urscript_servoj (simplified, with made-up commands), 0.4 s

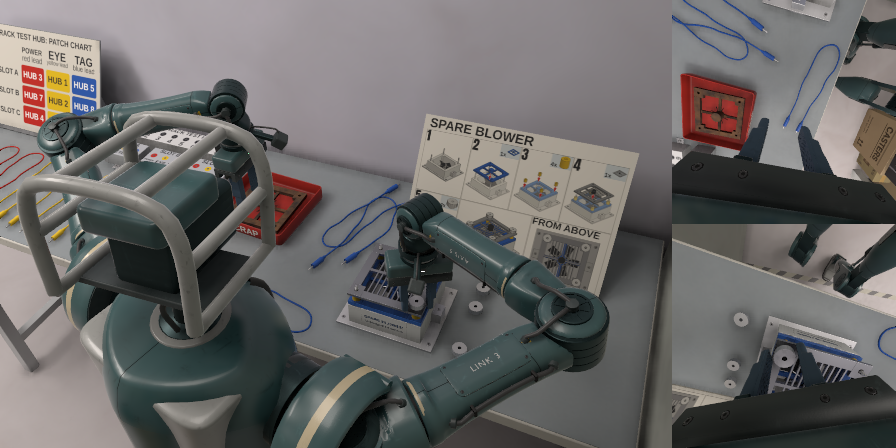R joints 99 32 -96 108 -83 86 -148, 416 -91 108, 0 1 -100, -68 73 1, 35. L joints 128 63 -107 115 -68 98 -27, 379 279 223, 1 0 -100, -98 -22 -1, 42. Torso joints 365. Base. Camera -224 -486 968, 56 50 -66, 62 -78 -7
right: servoj([1.7351, 0.5599, -1.6825, 1.8847, -1.4436, 1.4975, -2.5797])
right: rq_move(175)
left: servoj([2.2299, 1.1071, -1.8727, 2.0132, -1.1904, 1.7095, -0.4645])
left: rq_move(158)
set_torso([0.365])
set_base([0.000, 0.000, 0.0000])

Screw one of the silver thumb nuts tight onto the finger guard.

right: servoj([1.7245, 0.5625, -1.6703, 1.8867, -1.4518, 1.5028, -2.8701])
right: rq_move(209)
left: servoj([2.2287, 1.1080, -1.8735, 2.0140, -1.1915, 1.7085, -0.4648])
